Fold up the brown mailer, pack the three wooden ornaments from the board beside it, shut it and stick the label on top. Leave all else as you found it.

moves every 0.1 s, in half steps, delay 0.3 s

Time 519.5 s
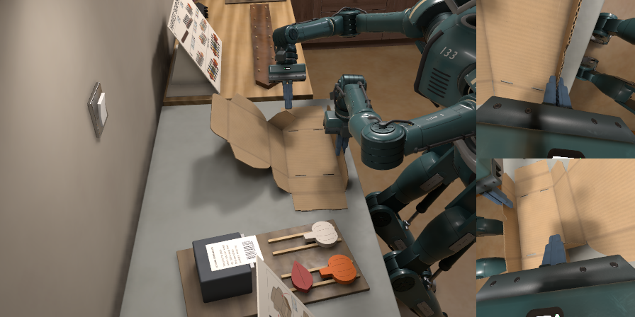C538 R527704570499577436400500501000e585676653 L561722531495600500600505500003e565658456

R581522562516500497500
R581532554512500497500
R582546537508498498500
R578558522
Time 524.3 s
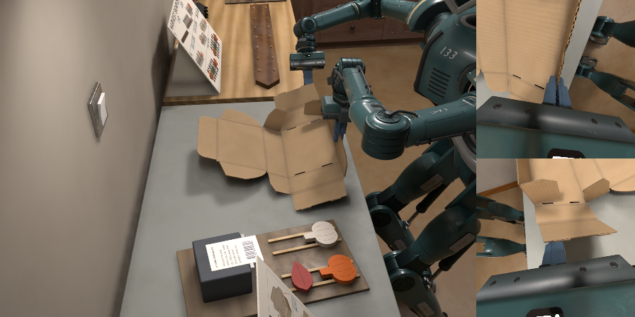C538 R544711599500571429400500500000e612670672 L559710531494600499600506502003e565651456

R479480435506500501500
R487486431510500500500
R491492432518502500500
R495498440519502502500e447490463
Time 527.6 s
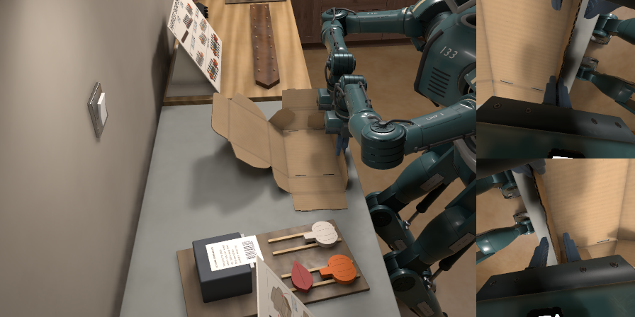C538 R559721559496600500400496499030e569669634 L562722531495600500600505500003e565658456

hold
hold
hold
hold
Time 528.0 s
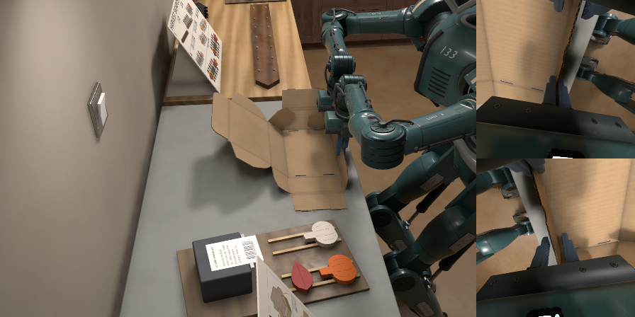C538 R559721559495600500400495499021e569670634 L562722531495600500600505500003e565658456

hold
hold
hold
L502502500500502500519
hold
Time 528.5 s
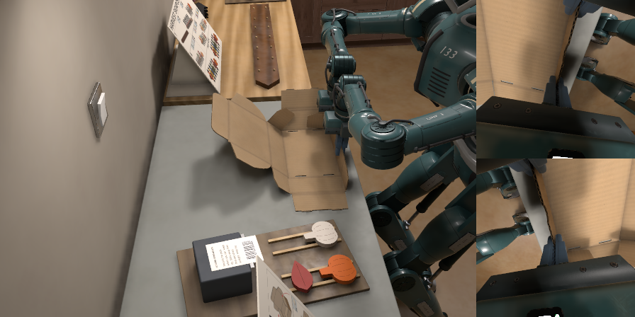C538 R559721559495600500400495498003e569670634 L561722531495600500600505501003e565658456

hold
hold
L500500500
hold
L500478498
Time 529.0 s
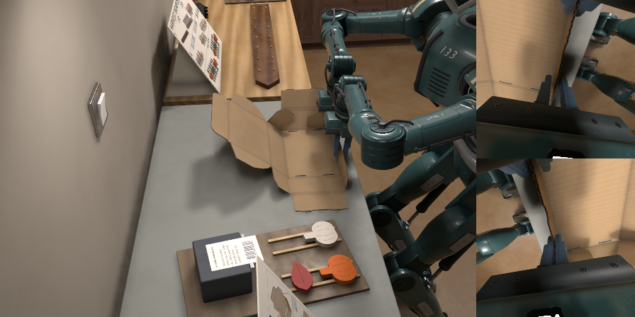C538 R559721559495600500400495498003e569670634 L562722531495600500600505500021e565658456

L499438496502500500500
L487428478508500500495
L469450452518500500500
L454474432524500499492
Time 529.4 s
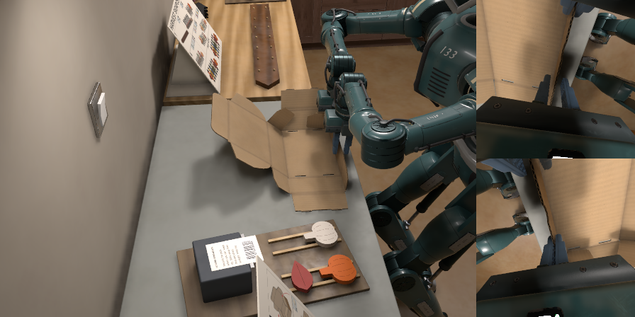C538 R559721559495600500400495498002e569670634 L562718530495600500600505500022e565657456

L447486426526500498500
L447490426528500498497
L449492425528500498500e566510430
Re498494500 L446494424526500498500
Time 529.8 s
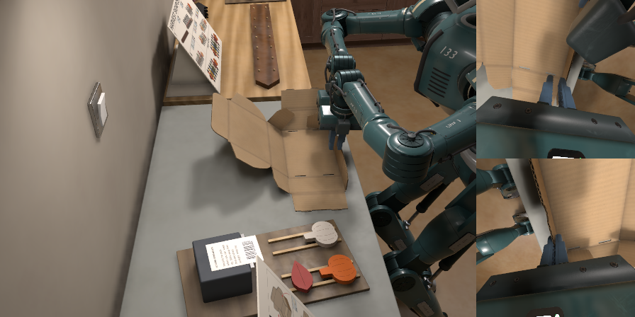C538 R559721559495600500400495499002e569670634 L554708520496599515600504500012e573654441

L443496427527500500500
L439508436527500500492
L433524447526500498500
L430538462524500499500
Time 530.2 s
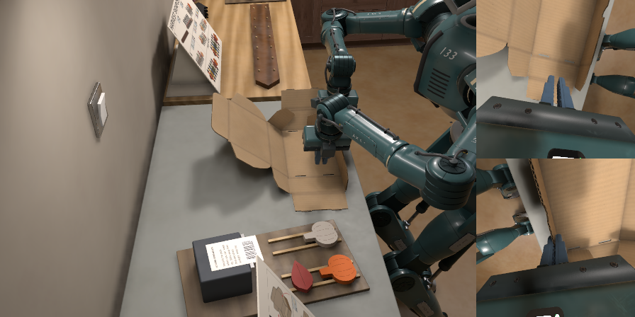C538 R559721559495600500400495499002e569669634 L542707503497593536600502501008e588657425

L429550477520500500500
L430558487518502500500
R500500500 L428560491518502500500
L445546494514500499500
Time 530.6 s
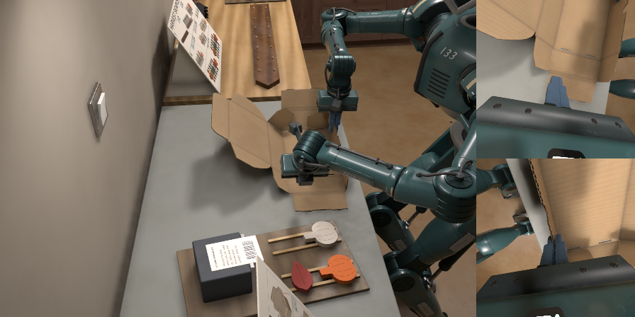C538 R559721559495600500400495499002e569669634 L527712493498584554600501502000e592663422

L475522499
hold
hold
hold
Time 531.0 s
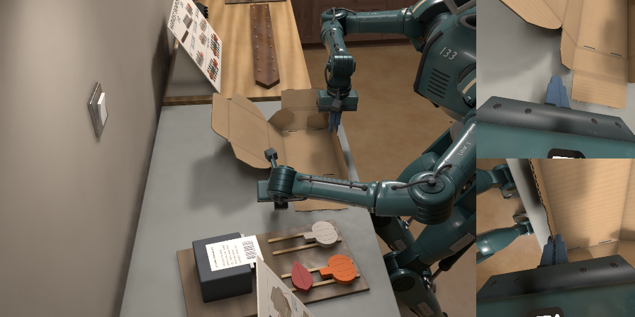C538 R559721559495600500400495499002e569669634 L514723491500577564600500501000e585672430

L502512528e493500508
L506518556e490502512
L518502555
L529478541502500500500
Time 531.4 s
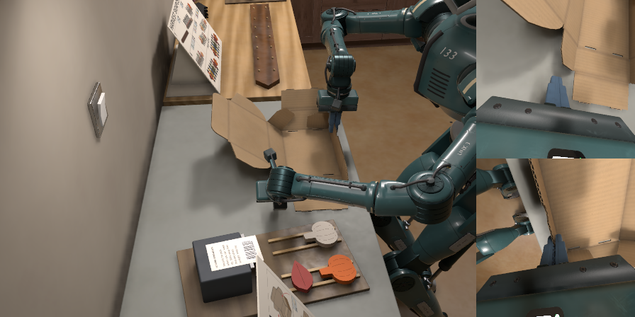C538 R559721559495600500400495499002e569669634 L513723492499577564600500502000e584672431

L538460533502500502500
L540454534
L533458546
R500500500500500500500 L523466556
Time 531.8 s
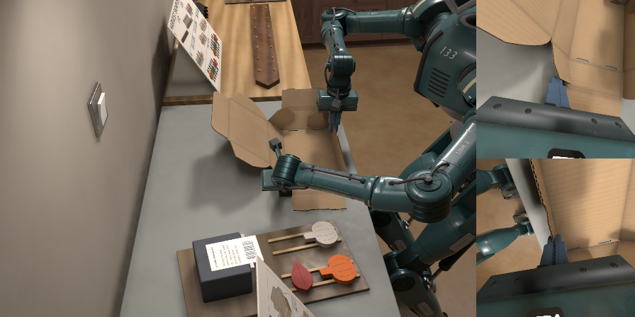C538 R559721559495600500400495500002e569669634 L519722503499577564600500501000e584672431

L506482566e476492522
L490498566e463496537
L480512560
L476522548
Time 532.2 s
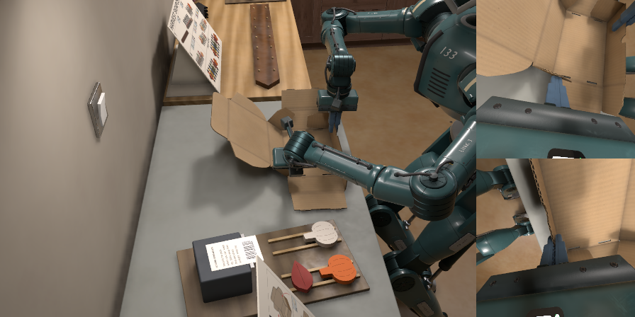C538 R559721559495600499400495499002e569669634 L525714513499577564600500501000e584669429

L477528536
L484522520
L507480494
L530436471
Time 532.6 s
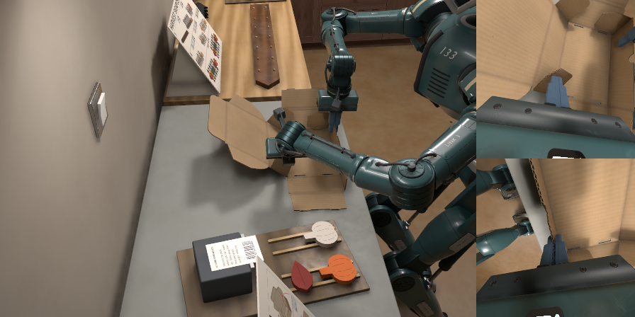C538 R559721559495600500400495499002e569669634 L521717526499577564600500501000e577669438

L543420456e535456447
L553430451498500498500e543460445
L566458445492500500500e551472446
L576486438487500499500e560482446
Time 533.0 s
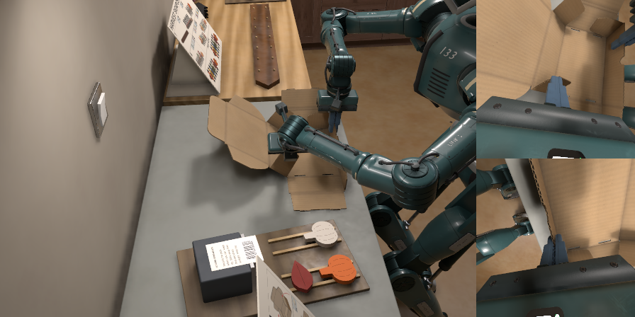C538 R559721559495600500400495499002e569669634 L524710523499577564600501502000e578668437

L582504435487500499500e566486448
L584512436485500499500
L586522442485502499500
L585532450489502498500
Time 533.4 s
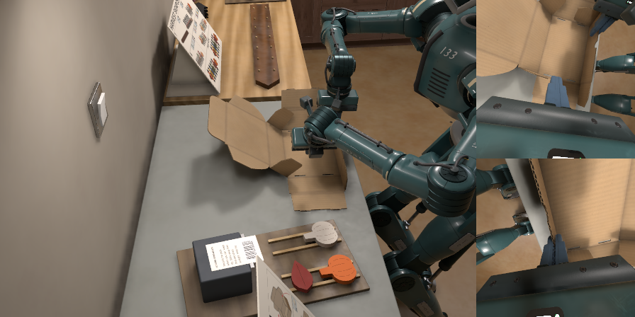C538 R559721559495600500400495499002e569669634 L539702510498581559600501502000e589661424

L582546463493500497500
L577558479496500499500
L566562500
L547554516
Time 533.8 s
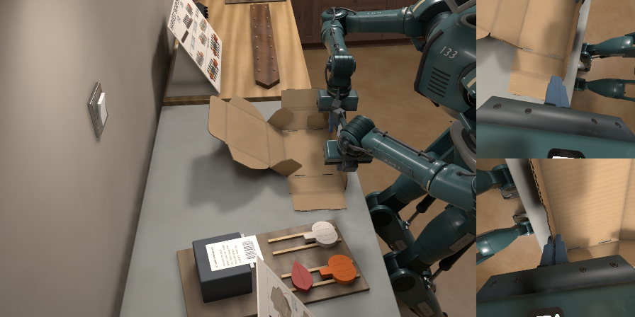C538 R559721559495600500400495499002e569669634 L558708498499586551600501502000e606660414

L505532532
L463508539
L437498530e434508527
L428494518e441500527
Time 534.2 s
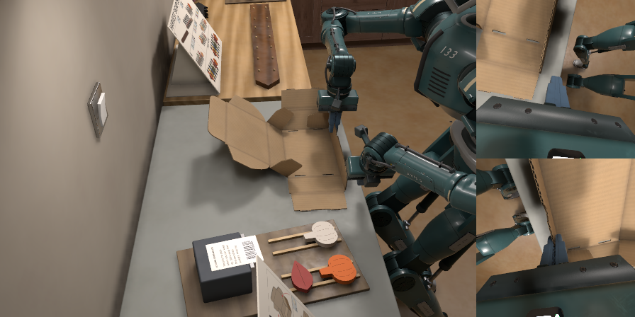C538 R559721559495600500400495499002e569669634 L570720499499586550600500502000e615662411

L432494527
L442496544
L460498562
L479498570
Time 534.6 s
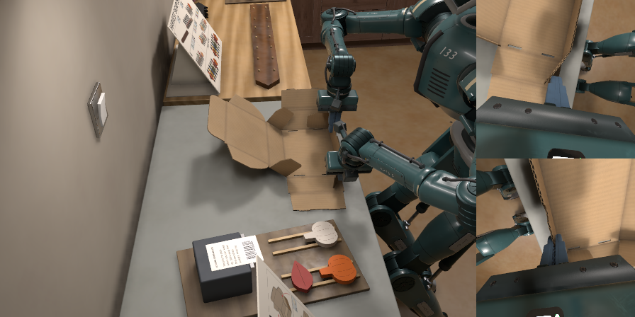C538 R558721559495600500400495500002e569669634 L556720505499587550600500502000e602664416

L503498571
L522500563
L531500548
L532502532e488498511
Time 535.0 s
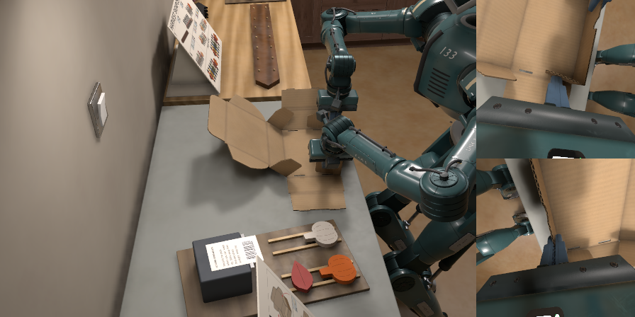C538 R559721559495600500400495499002e569669634 L549720519499587550600500502000e588666425

L520502516
hold
hold
L500500500
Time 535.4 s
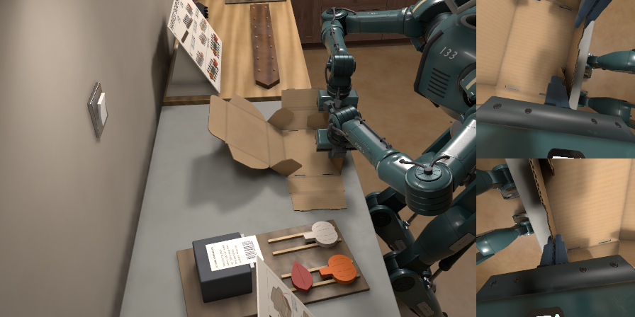C538 R559721559495600500400495499002e569669634 L556720528499587549600500502000e583666431

L496494499
L474464485
L456434469
L467432442
L486446419
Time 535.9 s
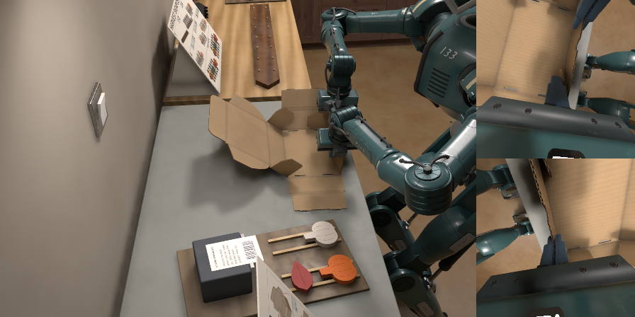C538 R559721559495600500400495499002e569669634 L555719528499587550600500502000e582666431

L502456405
R500498500 L509466402
R498488500 L513482399504500499500e583488449
R496478499 L513502399508500498500e585492457
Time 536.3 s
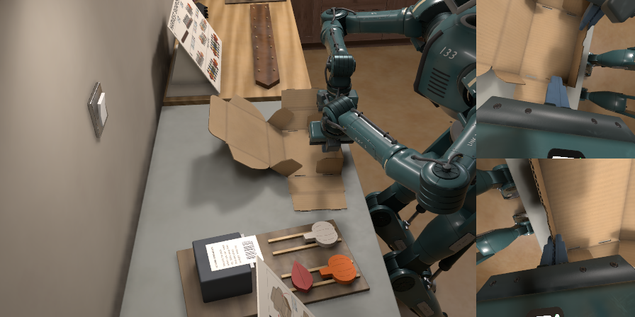C538 R559721559495600500400495499002e569669634 L549706516499587550600500502000e588661425

R494474499 L509522402512500499500
R494472499 L508540406515502501500
R494472501 L508554414516502500500
R494474501 L509566428514500499500
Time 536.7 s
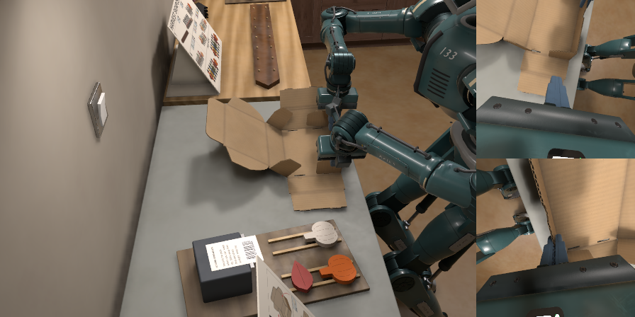C538 R558719559495600500400495499002e568668634 L551702494499585553600500502000e606658414

R494474499 L504584464508500500500
R494474499 L501590504
R496486501 L498560539
L498518556
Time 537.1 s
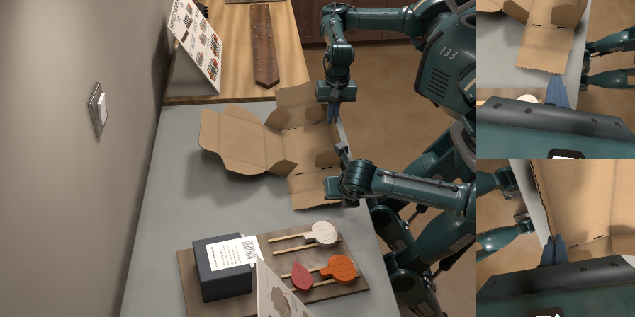C538 R557712559495600500400495499002e568665634 L553713476499578563600500502000e620660409

L498480548502500502500
R500500500 L495456532508500500500
L481446525510500500500
L470442529512500499500e471492508
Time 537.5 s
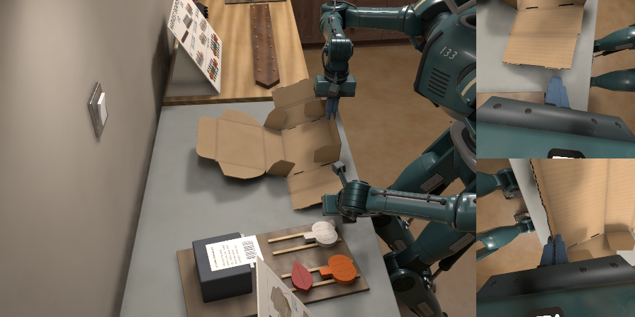C538 R556709559495600500400495499002e568663633 L552725482499577564600500501000e616664411

L463444537508500500500
L465450545504500501500
L469456554500500500500
L472464559498500500500
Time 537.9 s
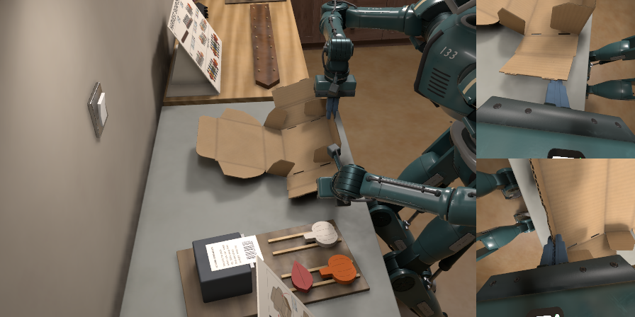C538 R556709559495600500400495500002e568663633 L549715488499572569600500502000e613663412

L477472564494500501500
L482480567492500500500
L487488570485500499500
L490496568482500500500e438478542
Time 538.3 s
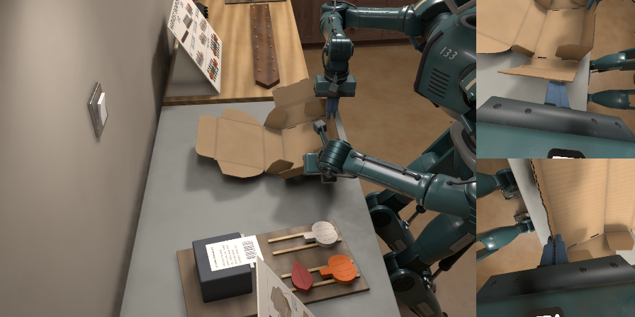C538 R556709559495600500400495500003e568663633 L542705499499572570600500501000e602662416

L496500558486500501500e451482537
R502502500 L500500539490498500500
R504516499 L510486500487498499500
R506530499 L517470466482500500500
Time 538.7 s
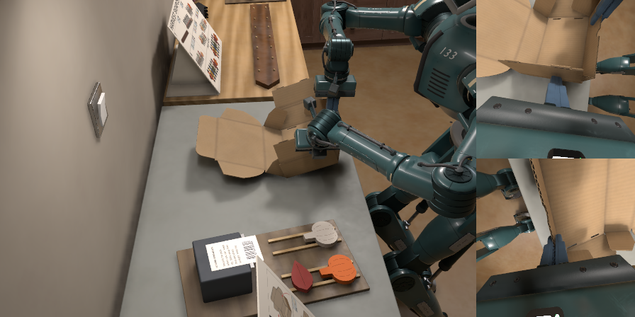C538 R556709559495600500400495500003e568663633 L539702514500579561600500501000e589659424

R508536498 L520462451482500500500
R508538500 L521460448482500500500
R506538501 L521462448481500498500
R506534501 L520464453481500498500
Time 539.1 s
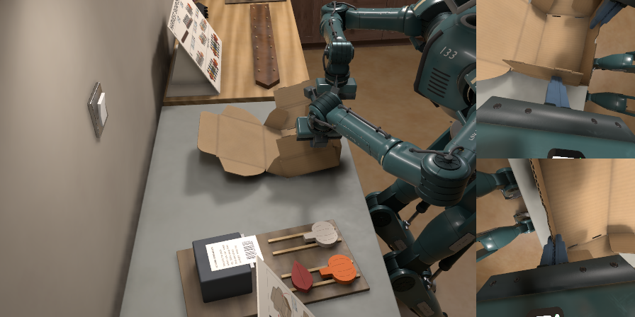C538 R557712559495600500400495499002e568665634 L541699515499586552600500502000e586656426

R506520499 L512478471
L504494489496500499500
L500500498
hold
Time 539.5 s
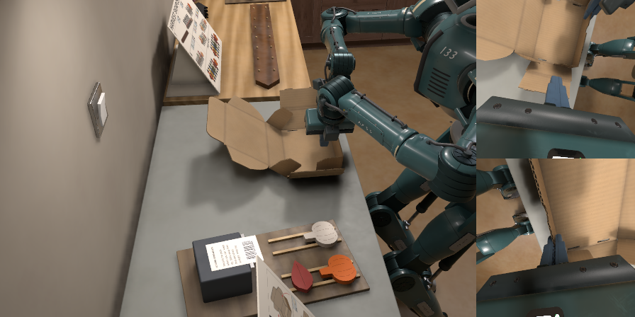C538 R558720559495600500400495499002e569669634 L545691504499592539600500502000e591650423

L498500500500500500514
L493508506494502501500
L486514511490502500524e479488517
L483516514488500501500
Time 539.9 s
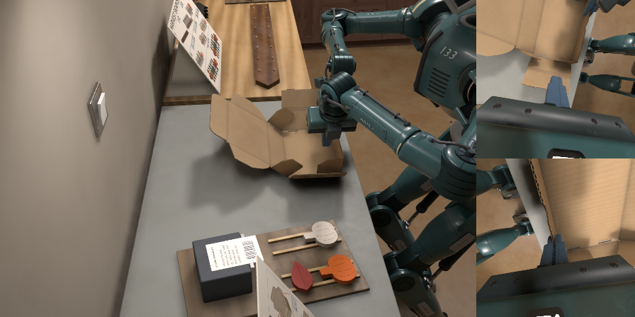C538 R559721559495600500400495499002e569669634 L546690503500593537600500502000e591650423

L483518514488500501519
L485518514487500499500
L484518512487500499518
L484516512488500501500
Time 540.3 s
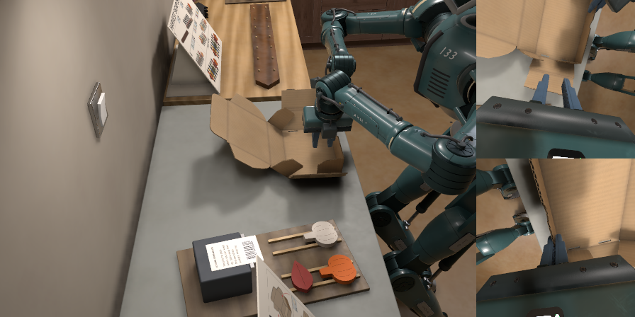C538 R559721559495600500400495499002e569670634 L543692504499595531600500501028e587648426

L485516514488500501519
L485518514488500501500
L484518512488500501519
L484516512488500501500
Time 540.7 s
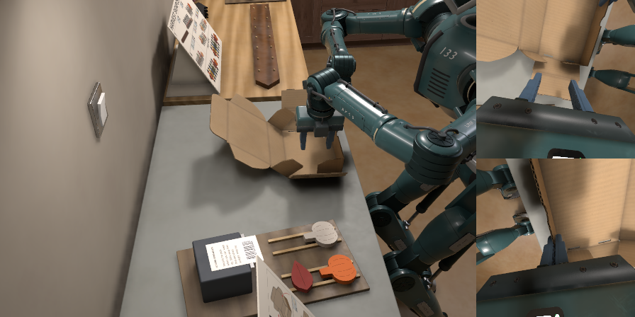C538 R559721559495600500400495499002e569670634 L540696507500598522600500501055e581647432

L485516514488500501519
L482516512487500499500
L484516512487500499518
L485516514488500501500
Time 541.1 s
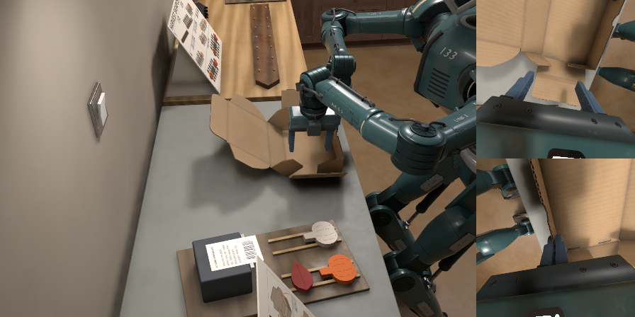C538 R559721558495600500400495499002e569670634 L536700510500599513600500501083e575647439

L484516512488500501500
hold
L497502503
hold
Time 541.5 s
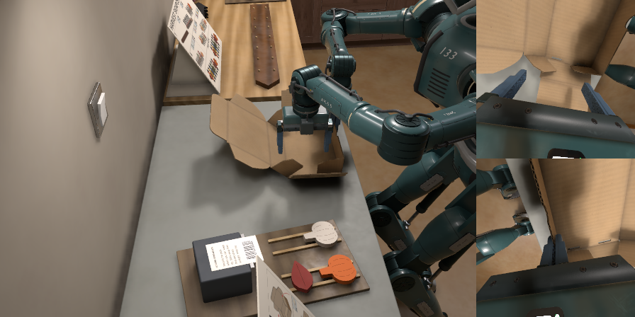C538 R559721559495600500400495499002e569670634 L532704513500600503600500501110e570647446

hold
L498530500
L498554500500502500500
L509540502
